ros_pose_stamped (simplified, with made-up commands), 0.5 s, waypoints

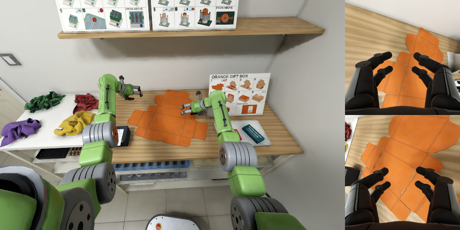R 722 -12 1011, 33 55 -77, 44 -81 -39, 59, tips 18 -38 146, 18 38 146, -18 38 146, -18 -37 146. L 784 338 1060, 60 -23 -77, 15 -91 39, 46, tips 18 31 147, 18 -31 147, -18 -31 147, -18 31 147. Base. Head 7 49. Camera 118 9 1656, 65 8 -75, 12 -99 0
right_pose: {position: {x: 0.7218, y: -0.0118, z: 1.0109}, orientation: {x: -0.923, y: -0.178, z: -0.227, w: 0.256}}
right_gripper: {position: 0.0594}
right_thumb: {thumb_x: 0.0184, thumb_y: -0.0377, thumb_z: 0.1463}
right_index: {index_x: 0.0184, index_y: 0.0377, index_z: 0.1464}
right_middle: {middle_x: -0.0184, middle_y: 0.0377, middle_z: 0.1464}
right_ring: {ring_x: -0.0184, ring_y: -0.0374, ring_z: 0.1465}
left_pose: {position: {x: 0.7842, y: 0.3383, z: 1.0604}, orientation: {x: 0.931, y: 0.133, z: 0.296, w: 0.165}}
left_gripper: {position: 0.0460}
left_thumb: {thumb_x: 0.0184, thumb_y: 0.0310, thumb_z: 0.1465}
left_index: {index_x: 0.0184, index_y: -0.0309, index_z: 0.1467}
left_middle: {middle_x: -0.0184, middle_y: -0.0309, middle_z: 0.1467}
left_ring: {ring_x: -0.0184, ring_y: 0.0309, ring_z: 0.1467}
base: {forward: 0.0000, left: 0.0000, turn_left: 0.000}
head: {pan: 0.123, tilt: 0.847}

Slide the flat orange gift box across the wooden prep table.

right_pose: {position: {x: 0.7205, y: -0.0121, z: 1.0123}, orientation: {x: -0.923, y: -0.178, z: -0.228, w: 0.255}}
right_index: {index_x: 0.0184, index_y: 0.0373, index_z: 0.1465}
right_middle: {middle_x: -0.0184, middle_y: 0.0373, middle_z: 0.1465}
right_ring: {ring_x: -0.0184, ring_y: -0.0373, ring_z: 0.1466}
left_pose: {position: {x: 0.7828, y: 0.3380, z: 1.0621}, orientation: {x: 0.931, y: 0.132, z: 0.298, w: 0.165}}
left_gripper: {position: 0.0465}
left_thumb: {thumb_x: 0.0184, thumb_y: 0.0313, thumb_z: 0.1466}
left_index: {index_x: 0.0184, index_y: -0.0312, index_z: 0.1468}
left_middle: {middle_x: -0.0184, middle_y: -0.0312, middle_z: 0.1468}
left_ring: {ring_x: -0.0184, ring_y: 0.0313, ring_z: 0.1468}
base: {forward: 0.0461, left: -0.0385, turn_left: -0.024}
